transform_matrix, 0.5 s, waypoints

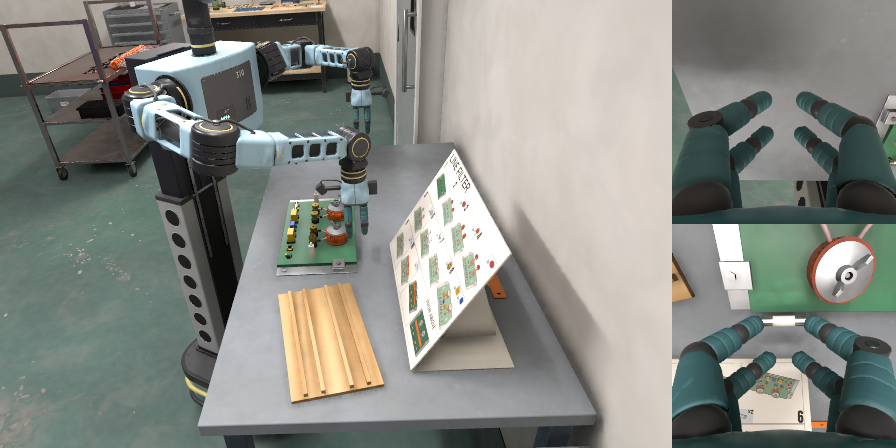R 509 -68 85, 2 0 -100, -47 89 -1, 33, tips 19 -25 130, 19 25 131, -19 15 129, -19 -16 129. L 301 400 152, -1 0 -100, 46 -89 -1, 20, tips 19 18 131, 19 -18 131, -19 -18 131, -19 18 131. Base. Camera 966 -953 713, -43 74 -53, 88 47 -6
right matrix: -0.885 -0.465 0.019 0.509 -0.465 0.885 0.000 -0.068 -0.017 -0.009 -1.000 0.085; gripper: 0.033; thumb: 0.019 -0.025 0.130; index: 0.019 0.025 0.131; middle: -0.019 0.015 0.129; ring: -0.019 -0.016 0.129
left matrix: 0.887 0.462 -0.010 0.301 0.462 -0.887 0.003 0.400 -0.007 -0.007 -1.000 0.152; gripper: 0.020; thumb: 0.019 0.018 0.131; index: 0.019 -0.018 0.131; middle: -0.019 -0.018 0.131; ring: -0.019 0.018 0.131
base: 0.000 0.000 0.000

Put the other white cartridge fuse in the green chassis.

right matrix: -0.889 -0.458 0.003 0.378 -0.458 0.889 -0.004 -0.139 -0.001 -0.005 -1.000 0.075; gripper: 0.019; thumb: 0.019 -0.019 0.129; index: 0.019 0.015 0.129; middle: -0.019 0.015 0.128; ring: -0.019 -0.016 0.128
left matrix: 0.887 0.462 -0.009 0.301 0.462 -0.887 0.004 0.400 -0.006 -0.008 -1.000 0.153
